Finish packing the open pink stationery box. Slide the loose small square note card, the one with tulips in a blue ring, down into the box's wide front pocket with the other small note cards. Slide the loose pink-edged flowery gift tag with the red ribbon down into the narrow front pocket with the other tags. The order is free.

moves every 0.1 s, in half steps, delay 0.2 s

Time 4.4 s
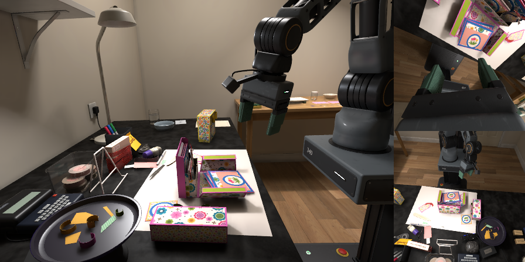C517 R535538379488598516437480575068e608445402

R455538586513470495500
R455538586513470495496
R457538585512470493500
R456538583512468493497
R455538581512468493500
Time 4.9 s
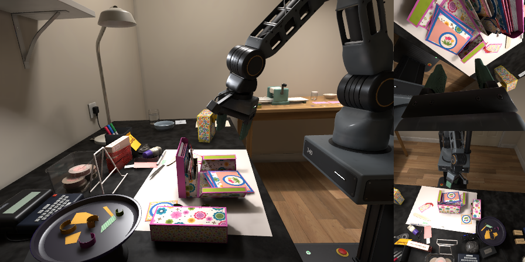C517 R523549403488596524417477550061e597448404

R458536577512468493500
R460534574511468494500
R460532569511468494500
R462530564511466494500
R466530559509466495500
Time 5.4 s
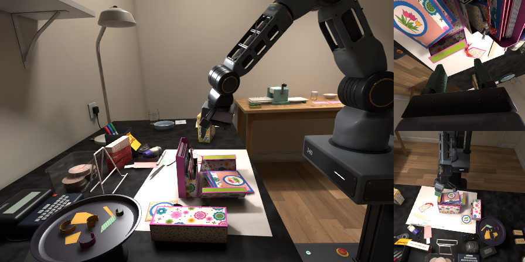C517 R512559424486595529404480520058e583455409

R468526554510468497500
R469524548510468497500
R471522543511466494500
R475522541511466494500
R476520536510468497500
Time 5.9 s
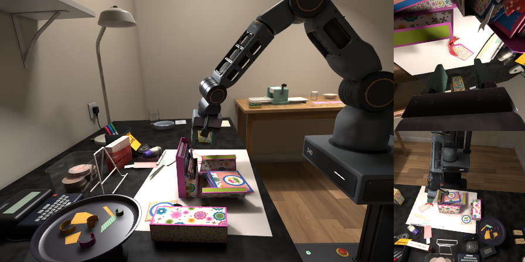C517 R503567440481593532402485486058e574461415

R479518529510468497500
R482514526511466494500
R483514523511466494500
R484512518509468495500
R489512513509470495500
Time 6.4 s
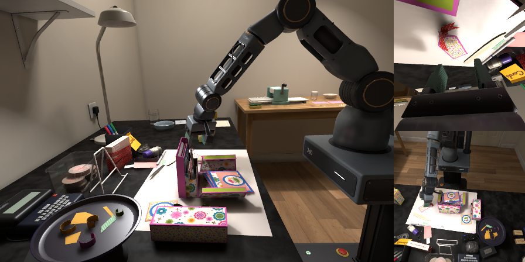C517 R497572448475591534412493454058e569466420

R491508509507476496500
R492506507504484498500
R496502505502490499500
hold
hold
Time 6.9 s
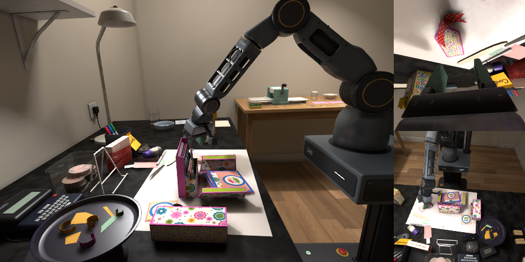C517 R494575451471590533424500435058e567469422

hold
R510506497
R520512496
R523524497
R520536498
R511540499
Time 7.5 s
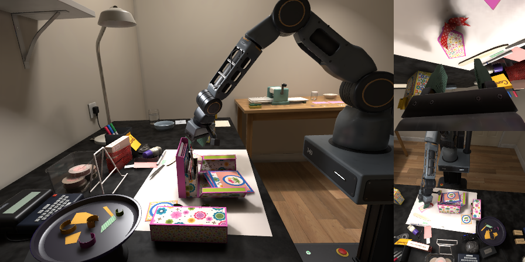C517 R496576451471590533425500434058e568468422

R503536501502500499500
R498530501
R498522501
R500514500
R501508502
